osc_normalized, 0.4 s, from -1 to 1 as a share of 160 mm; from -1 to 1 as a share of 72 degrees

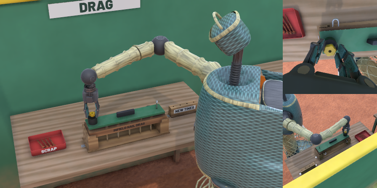R 800 -129 980, -1 1 -100, -96 -30 0, 44. Camera 27 1431 2116, 25 -82 -51, -96 -29 0

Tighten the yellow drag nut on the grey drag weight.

[0.003, -0.004, -0.001, 0.000, -0.005, 0.605, 0.21]
